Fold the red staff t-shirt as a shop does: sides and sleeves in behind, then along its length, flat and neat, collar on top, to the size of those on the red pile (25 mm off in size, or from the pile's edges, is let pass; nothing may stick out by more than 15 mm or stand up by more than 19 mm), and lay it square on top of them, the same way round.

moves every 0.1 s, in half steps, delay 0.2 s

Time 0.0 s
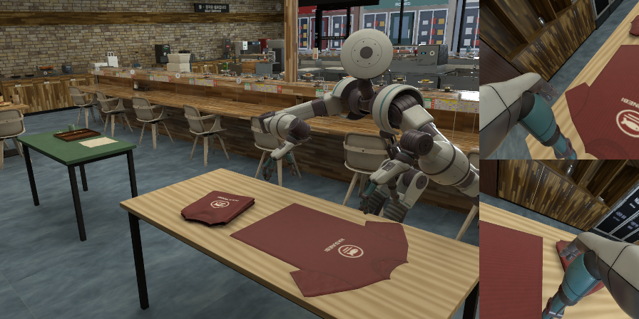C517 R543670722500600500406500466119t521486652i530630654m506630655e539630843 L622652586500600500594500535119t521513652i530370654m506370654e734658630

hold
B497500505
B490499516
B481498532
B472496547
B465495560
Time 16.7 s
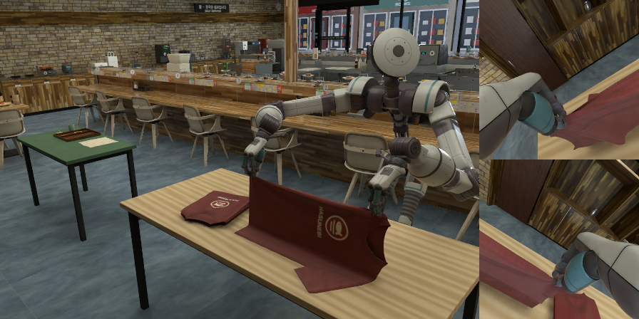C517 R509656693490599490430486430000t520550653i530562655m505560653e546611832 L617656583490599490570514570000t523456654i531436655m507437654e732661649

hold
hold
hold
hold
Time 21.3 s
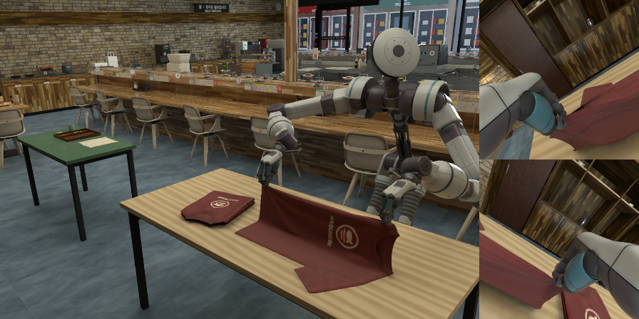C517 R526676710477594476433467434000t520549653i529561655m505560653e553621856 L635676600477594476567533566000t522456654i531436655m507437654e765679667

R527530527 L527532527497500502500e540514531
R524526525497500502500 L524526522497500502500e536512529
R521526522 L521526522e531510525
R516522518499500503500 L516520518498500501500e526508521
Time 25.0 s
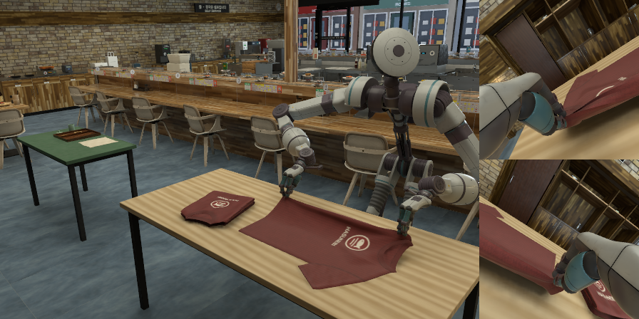C517 R555704739467589468437454437000t520549653i529561654m505560653e565628879 L664704629467589468563546563000t522456654i531436655m507437654e803687708

R524536525 L524536522497500502500
R522538524498500504500 L522536524497500502500
R520534520498500504500 L521534522497500502500
R519530519497500502500 L519528519497500502500
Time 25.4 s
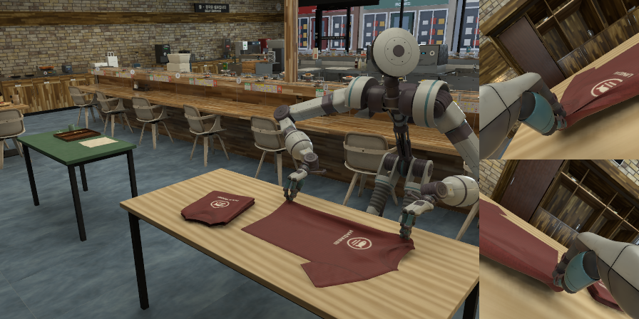C517 R560711744466588466438452438000t520549653i529561654m505560653e567631881 L668711633466588466562548562000t522456654i531436655m507437654e808688719

R516522518 L517522515
R515516516e501500502 L514516515
R512510511 L512512511
R507506507 L507508507
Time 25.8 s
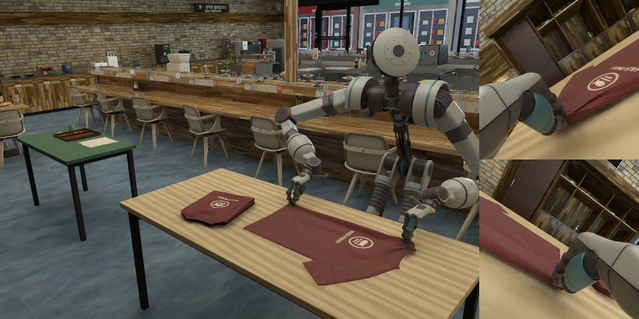C517 R564717748465586464439450439000t520549653i529561654m505560653e568632882 L673717638465587465562550561000t522456654i531436655m507436654e810688726

R503506505 L504504502
L501502502
hold
hold
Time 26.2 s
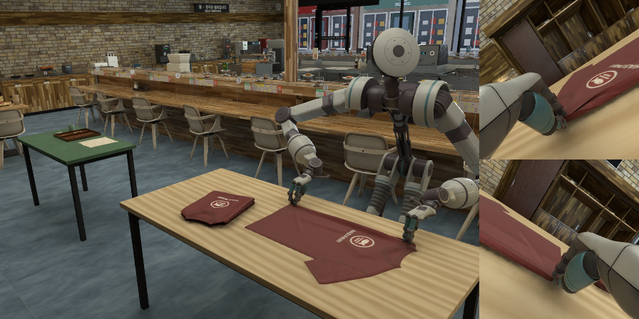C517 R565718749465586464439450439000t520549653i529561655m505560653e568632883 L674718639465587464562550561000t522456654i531436655m507437654e811688728

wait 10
R501498502
Rt504525489i499485493m501499498 L503498501t502470488i498516493m499504496
R501498502t502500498i500509501m500515501 L503496501t500496497i499495499m498488500
R500498500t501478501i501523501m500527502 L501496502t499516499i500477499m499480500
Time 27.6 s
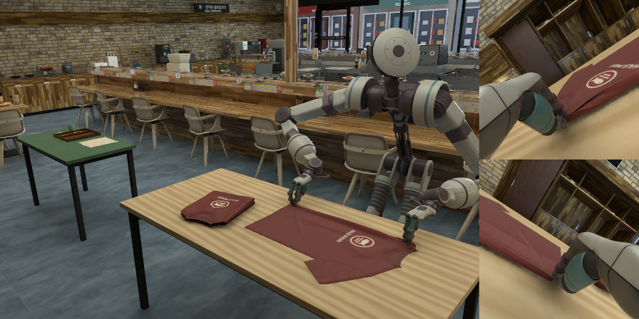C517 R565718749465586464439450439000t520549653i529562655m506560653e568632883 L674718639465587465562550561000t522456654i530436655m507436654e811688728

R501496502t502474501i501527500m500522501 Lt500521500i501477500m500476500
R503496501i501521499m500516501 L501498502t500520500i500478499
R503496501t500491500i500509499 L501496502t500508500i500492499m500493500
R501500502t500495500 L501498502t500505500
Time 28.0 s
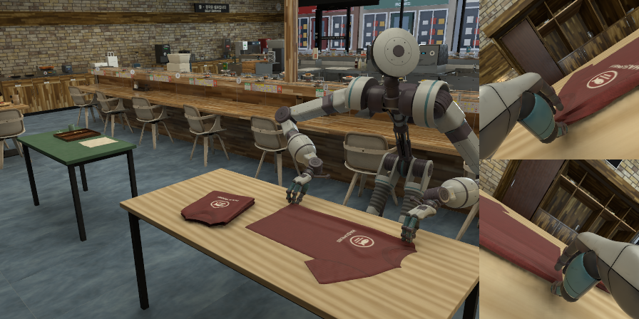C517 R565717749465586464439450439038t521529653i530588655m506587654e568632883 L674717639465587464562550561040t522471653i530411655m506411654e811688728

R501500502t500496500 L501498502i500501500
R502498503t500496500 L502498503t500502501
L502496503
R502496503 L504496502
